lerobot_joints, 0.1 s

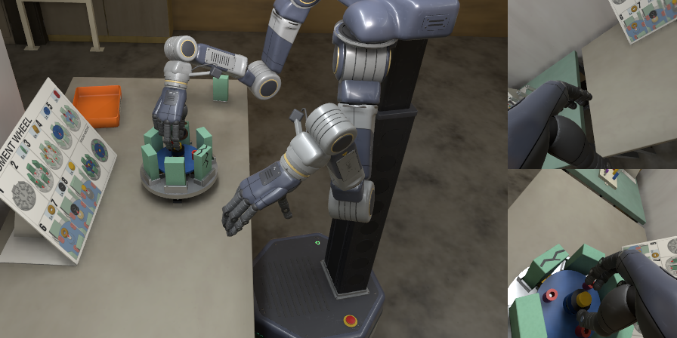R joints -3 23 -13 96 32 -92 -40, 455 -20 152, -1 0 -100, 42 91 0, 36, tips 15 21 125, 24 72 125, 7 72 125, -10 40 66, -21 39 60. L joints 75 32 -21 120 46 -116 -22, 340 420 274, 0 0 -100, -100 0 0, 96, tips 15 12 123, 21 -106 124, 4 -106 125, -13 -107 122, -28 -104 102. Torso joints 662. Base. Camera 527 1099 987, -19 -74 -64, -98 22 4
{"right_j1.pos": -2.7, "right_j2.pos": 22.9, "right_j3.pos": -13.2, "right_j4.pos": 96.5, "right_j5.pos": 32.2, "right_j6.pos": -91.6, "right_j7.pos": -39.9, "right_grip.pos": 38, "right_thumb_x.pos": 14.8, "right_thumb_y.pos": 20.9, "right_thumb_z.pos": 124.5, "right_index_x.pos": 23.6, "right_index_y.pos": 72.4, "right_index_z.pos": 125.2, "right_middle_x.pos": 6.5, "right_middle_y.pos": 72.0, "right_middle_z.pos": 125.4, "right_ring_x.pos": -9.8, "right_ring_y.pos": 40.1, "right_ring_z.pos": 66.1, "right_little_x.pos": -21.5, "right_little_y.pos": 38.8, "right_little_z.pos": 59.7, "left_j1.pos": 75.0, "left_j2.pos": 31.8, "left_j3.pos": -20.5, "left_j4.pos": 119.7, "left_j5.pos": 46.0, "left_j6.pos": -115.6, "left_j7.pos": -21.9, "left_grip.pos": 100, "left_thumb_x.pos": 15.0, "left_thumb_y.pos": 12.0, "left_thumb_z.pos": 123.1, "left_index_x.pos": 21.1, "left_index_y.pos": -105.7, "left_index_z.pos": 124.2, "left_middle_x.pos": 4.0, "left_middle_y.pos": -106.2, "left_middle_z.pos": 125.3, "left_ring_x.pos": -12.6, "left_ring_y.pos": -106.9, "left_ring_z.pos": 121.5, "left_little_x.pos": -28.2, "left_little_y.pos": -104.4, "left_little_z.pos": 102.2, "t1.pos": 661.7, "forward.pos": 0.0, "left.pos": 0.0, "turn_left.pos": 0.0}

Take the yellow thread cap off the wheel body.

{"right_j1.pos": -2.5, "right_j2.pos": 21.4, "right_j3.pos": -13.3, "right_j4.pos": 95.3, "right_j5.pos": 31.9, "right_j6.pos": -89.4, "right_j7.pos": -41.4, "right_grip.pos": 38, "right_thumb_x.pos": 15.1, "right_thumb_y.pos": 20.5, "right_thumb_z.pos": 124.4, "right_index_x.pos": 23.7, "right_index_y.pos": 72.2, "right_index_z.pos": 125.3, "right_middle_x.pos": 6.5, "right_middle_y.pos": 72.1, "right_middle_z.pos": 125.4, "right_ring_x.pos": -9.8, "right_ring_y.pos": 40.2, "right_ring_z.pos": 66.4, "right_little_x.pos": -21.0, "right_little_y.pos": 38.8, "right_little_z.pos": 59.1, "left_j1.pos": 75.0, "left_j2.pos": 31.8, "left_j3.pos": -20.5, "left_j4.pos": 119.6, "left_j5.pos": 46.0, "left_j6.pos": -115.5, "left_j7.pos": -21.9, "left_grip.pos": 100, "left_thumb_x.pos": 15.0, "left_thumb_y.pos": 12.0, "left_thumb_z.pos": 123.1, "left_index_x.pos": 21.1, "left_index_y.pos": -105.6, "left_index_z.pos": 124.2, "left_middle_x.pos": 4.0, "left_middle_y.pos": -106.2, "left_middle_z.pos": 125.3, "left_ring_x.pos": -12.6, "left_ring_y.pos": -106.9, "left_ring_z.pos": 121.5, "left_little_x.pos": -28.2, "left_little_y.pos": -104.4, "left_little_z.pos": 102.2, "t1.pos": 661.8, "forward.pos": 0.0, "left.pos": 0.0, "turn_left.pos": 0.0}
